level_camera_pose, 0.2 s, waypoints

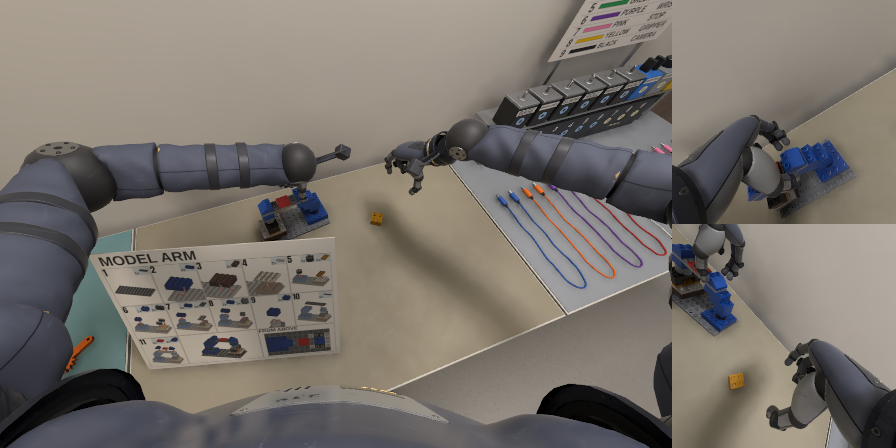R 162 533 472, 0 100 0, -57 0 82, 45, tips 14 5 122, 15 88 122, 6 44 74, -10 40 66, -21 39 60. L -98 556 461, 1 100 0, 41 0 -91, 42, tips 15 -18 124, 23 -75 125, 6 -75 125, -10 -40 66, -22 -39 59. Base. Head 2 57. Camera 691, 0 84 54, 100 0 0
R541633368500600500443500582045t500500500i500500500m500500500r500500500l500500500 L475639365501600500541500409042t500500500i500500500m500500500r500500500l500500500 B500500500 E500500

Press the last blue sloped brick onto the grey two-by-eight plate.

Rr500500499 L473632364501600500541500409042r500500501l501500500
